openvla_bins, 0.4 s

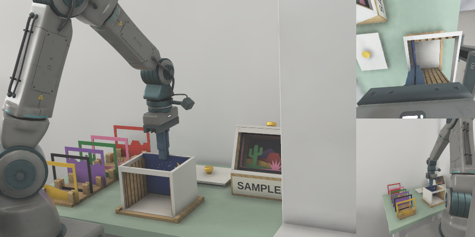R -38 96 1432, 7 97 23, -47 24 -85, 2. Base. Camera 1420, -7 -97 -23

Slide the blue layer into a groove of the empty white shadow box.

129 134 130 128 128 128 39 128 128 128
